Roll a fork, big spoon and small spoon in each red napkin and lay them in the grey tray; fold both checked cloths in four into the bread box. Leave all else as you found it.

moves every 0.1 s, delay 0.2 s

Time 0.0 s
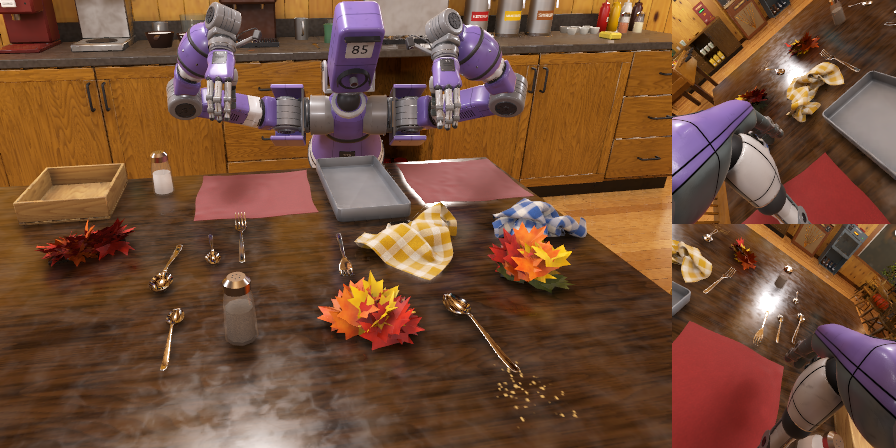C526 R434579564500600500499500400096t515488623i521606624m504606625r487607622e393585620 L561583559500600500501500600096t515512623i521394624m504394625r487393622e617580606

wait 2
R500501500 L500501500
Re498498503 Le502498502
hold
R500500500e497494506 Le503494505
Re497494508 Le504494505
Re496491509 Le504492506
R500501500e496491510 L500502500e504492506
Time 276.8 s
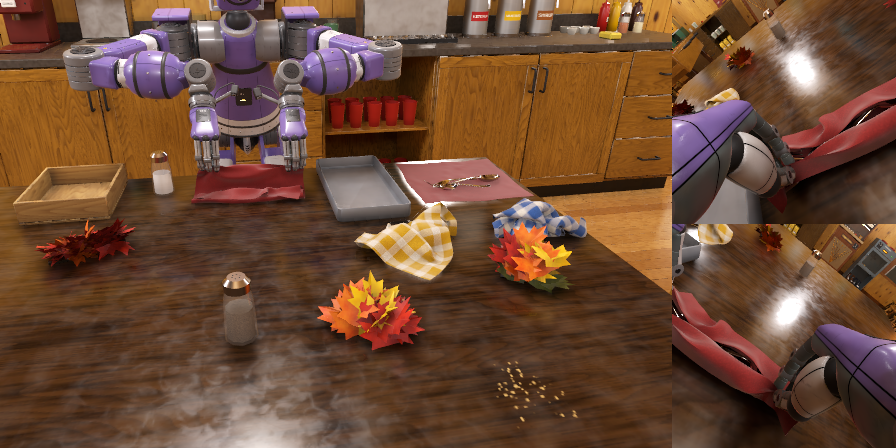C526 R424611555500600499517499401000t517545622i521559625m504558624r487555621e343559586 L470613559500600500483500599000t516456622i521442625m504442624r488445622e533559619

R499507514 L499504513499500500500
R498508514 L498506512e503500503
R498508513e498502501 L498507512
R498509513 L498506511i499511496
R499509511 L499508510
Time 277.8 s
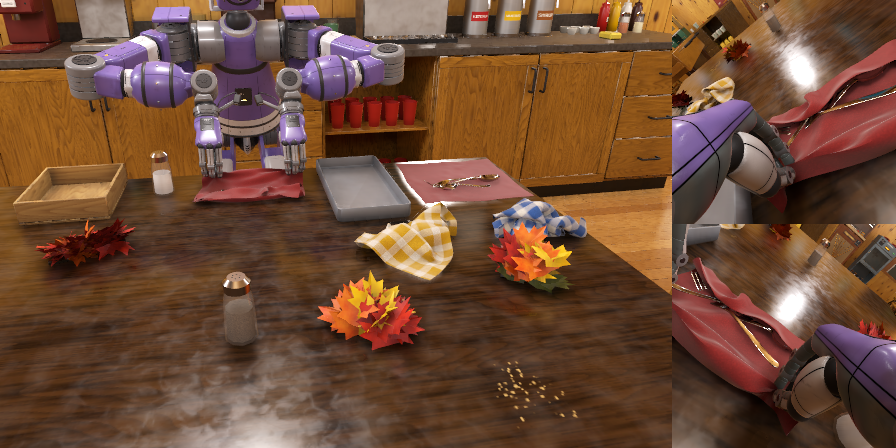C526 R422621567500600500517500401000t517545622i521559625m504558624r487555621e343564587 L469620570500600499483501598000t516456622i521441625m504443624r488445622e535562623

R500508498 L500508498
R500505499 L500505499
hold
R501501500
hold
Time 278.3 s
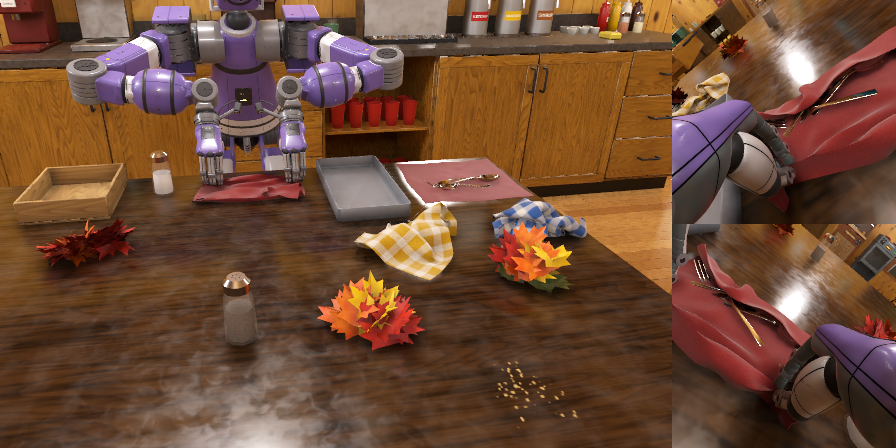C526 R422625566499600500517500401000t517545622i521559625m504558624r487555621e343567588 L469624569500600499483501599000t516456622i521441625m504443624r488445622e535565623

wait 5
Rt500504498i499494498m500500499r500504501 Lt500494497i500506498m500500499r500497500
Rt499491502i500502500m500505501r500509501 Lt499508501i500497500m500494500r500491500
Rt499483503i500507501m500508501r500509500 Lt499516502i500492501m500491501r500489500
Rt499481503i500509501m500507501r500508500 Lt499518503i500490501m500492501r500491500
Rt499488501i500506500 Lt500511502i500494501r500495500
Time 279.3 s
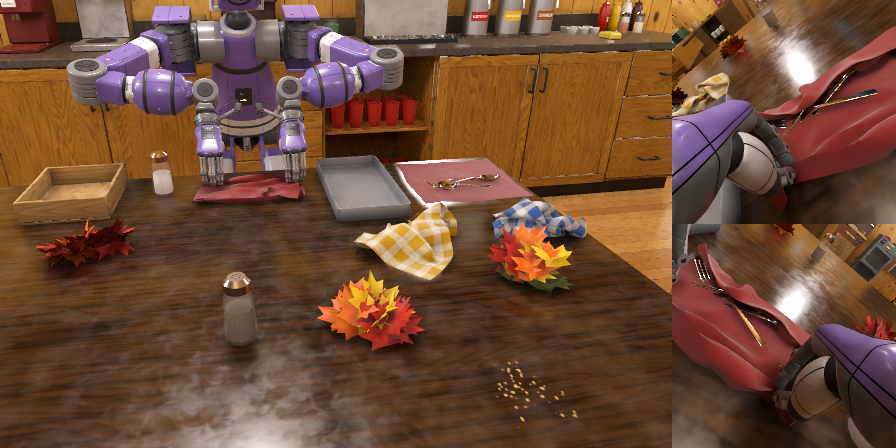C526 R423625566500600500517500401001t516544622i521559625m504560624r487559622e343567587 L469624569500600499483501598001t516457622i521442624m504441624r488442622e535565623

Rt500496500i500502500r500503500
hold
hold
hold
R500497499 L500497499
R499493499 L500494499
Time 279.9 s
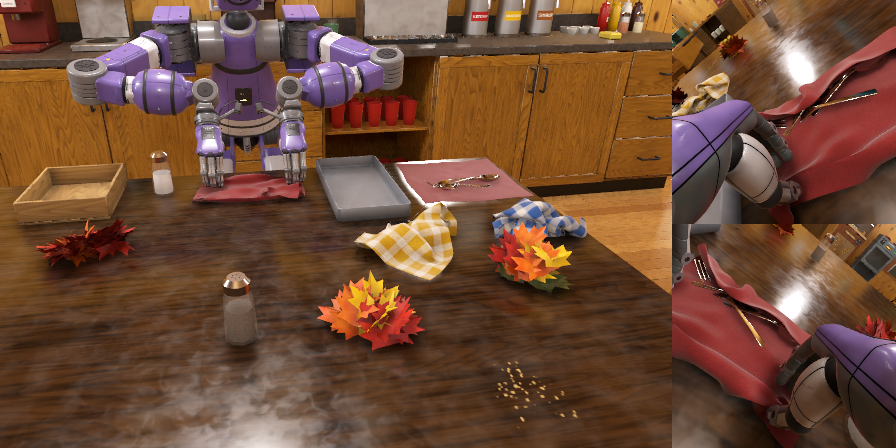C526 R423625566499600500517500401025t515527624i521567625m504567625r487567622e343567587 L469624569500600499483501598026t515474625i521433626m504433625r487433622e535565623

R499488497e497491499 L499488498
R500484495e498488498 L499483495
R500482490e499488498 L498482491
R500482485e498490499 L498482487
R501484480e500489498 L497484483
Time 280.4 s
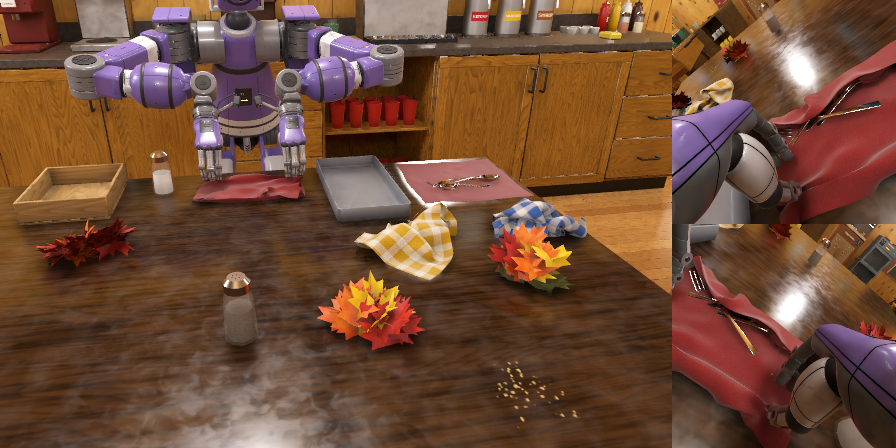C526 R422620565500600500517500401025t515527624i521567625m504567625r487567622e342564587 L469619567500600499483501599026t515473625i521433626m504433625r487433622e535563622

R502487477 L496487480
R502490477 L496490480
R501491480 L497491483e493492492
R501494486 L498494488
R501496492 L499496492
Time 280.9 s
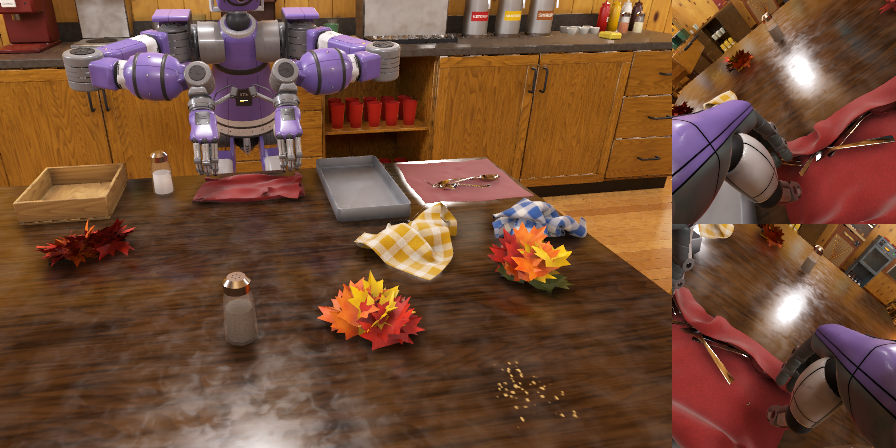C526 R423612554499600500517501401025t515527624i521567625m504567625r487567622e343559586 L467612558500600499483501598026t515473625i521433626m504433625r487433622e531559618

R500499496
hold
hold
R500500500
L500500500
Lt515493500i501487501m499495502r500499500
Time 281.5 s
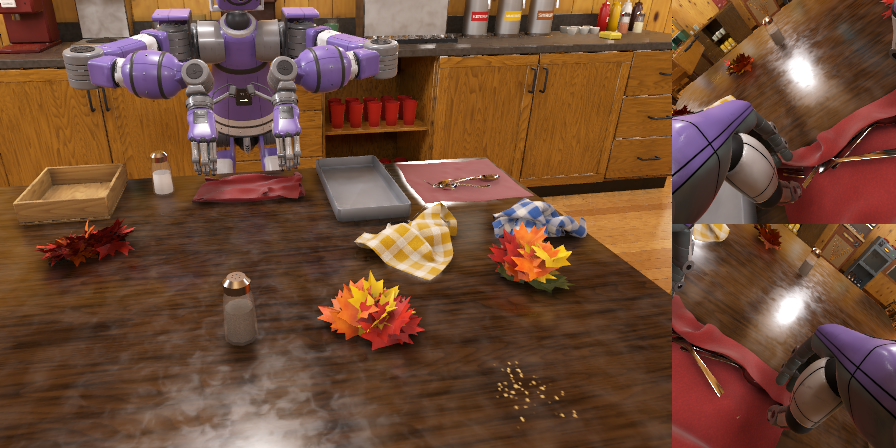C526 R423611550500600500517500401025t515527624i521567625m504567625r487567622e344558586 L467610555500600499483501599026t515473625i521433626m504433625r487433622e530557616

Lt539476492i502464497m499476505r499488502
Lt549457476i504438483m499444498r497458499
Lt535444461i504441474m500432484r496442490
Lt503443455i503462476m501443474r496439474
Lt488461469i502484486r498462476
Lt491483485i500498498m501492494r499486489
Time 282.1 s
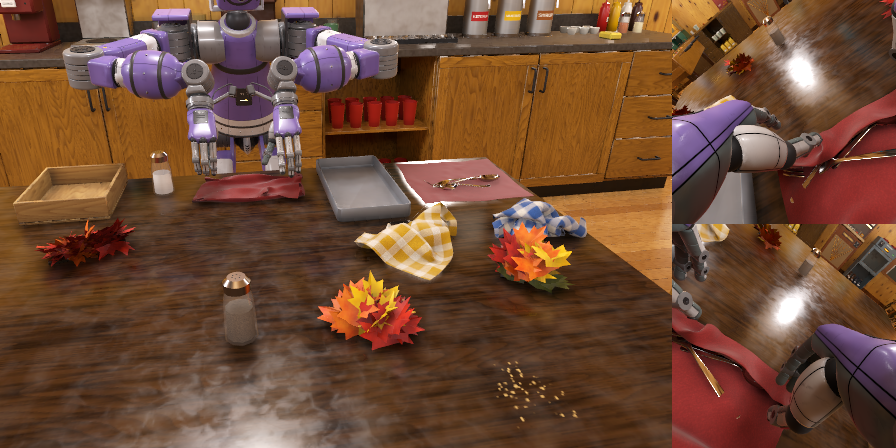C526 R423611550500600500517500401025t515527624i521567625m504567625r487567622e344558586 L467610555500600499483501598042t567434604i525374613m503380625r485394622e530557616

Lt497496497i499510507m500504504
Lt503503502i498531514m500522513r501512509
Lt502504504i497548508m500545511r503533514
Lt504506505i498545498m501553501r504551507
Li499529491m501540492r503547496
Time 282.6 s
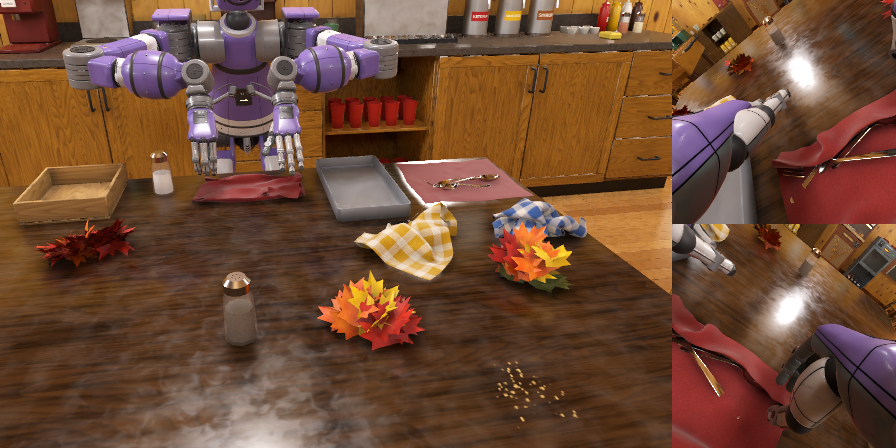C526 R423611550500600500517500401025t515527624i521567625m504567625r487567622e344558586 L467610555500600499483501599017t560398574i525372609m504359613r483361604e530557616

Lt502502503m500519492r501528493
Lt502502501m500507496
Lt501502501m500502499r500504498
hold
Rt514505500i501510501m500505502r500501500
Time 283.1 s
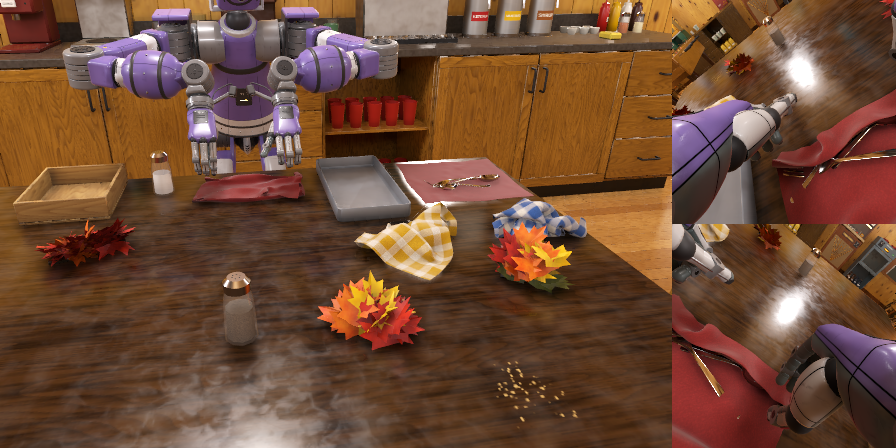C526 R423611550500600500517500401025t515527624i521567625m504567625r487567622e344558586 L467610555500600499483501598000t564403579i523419605m505415612r486419608e530557616

Rt539524492i502535498m499528505r499512502
Rt549543477i504560485m499560496r497542499
Rt536557461i505561473m500572479r497557490
Rt503558455i503538477m501551478r496561474
Rt490537470i502516486r498538476
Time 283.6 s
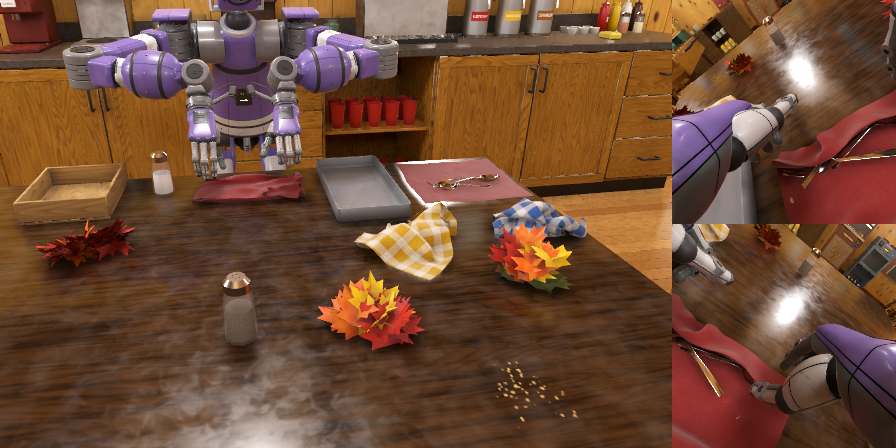C526 R423611550500600500517500401037t553547618i523602624m503596630r486583624e344558586 L467610555500600499483501598000t564404580i523419605m505416611r487422606e530557616

Rt488516489i501506494m501510491r499514489
Rt494503500i500495503m500502498
Rt501499502i498472513m500483509r501488509
Rt501497503i497451510m500455514r503467514
Rt507494503i497452501m500445504r503450507
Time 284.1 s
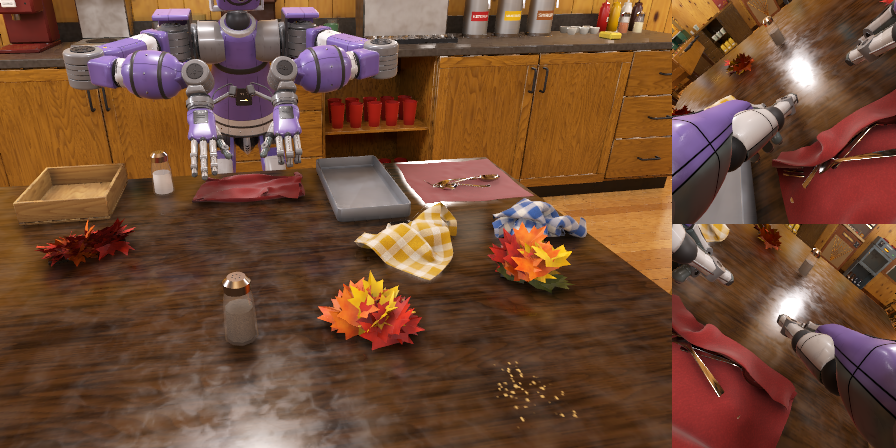C526 R423611550500600500517500401028t559602575i527640600m505650606r483641601e344558586 L467610555500600499483501598000t564404580i523419605m505416611r487422606e530557616

Rt508494502i498468492m500456494r503453496
Rt503496503r501472493
Rt496501501i500496497m500492496
Rt499499501r500496498
hold
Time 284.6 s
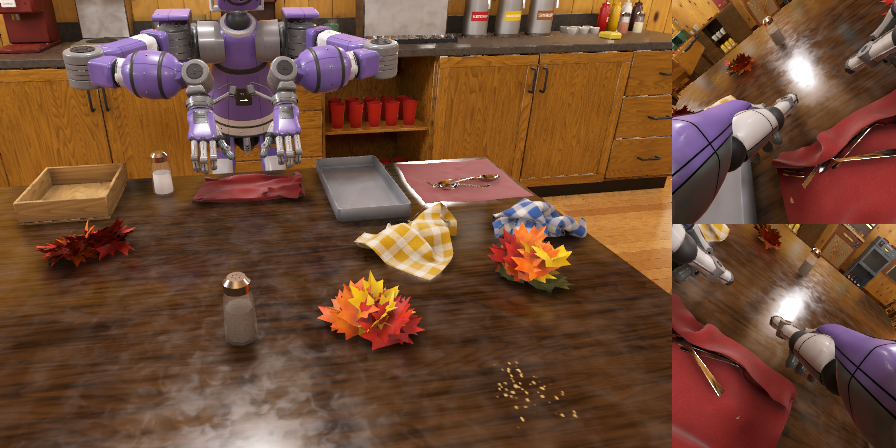C526 R423611550500600500517500401000t565596579i523581605m505586612r487583608e344558586 L467610555500600499483501598000t564404580i523419605m505416611r487422606e530557616

R503500499500500499500 L504499501
R507500497500500498500 L509498503
R513500494500500497500 L518495505
R518500492500500496500 L525493506
R524499490501500495500 L532491508
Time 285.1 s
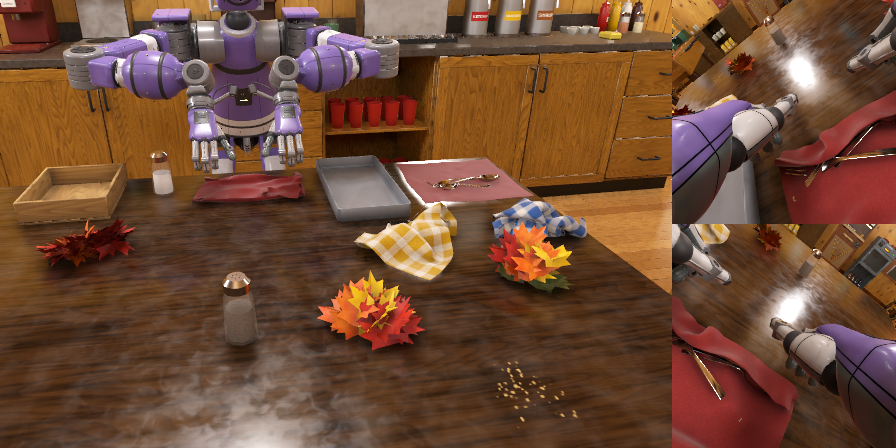C526 R424611550501600500517500401000t564595580i523581605m505584611r486579606e344558585 L468610556500600499483501598000t564404580i523419605m505416611r487422606e531557617

R526499488501500494500 L536490509
R528500487501500494500e519502493 L538489510e522491532
R528500488501500494500e519502493 L538490510e520491534
R529500489500500494500e520504494 L537491510e518494533
R530503491500500495500e523506494 L538492510e515496534
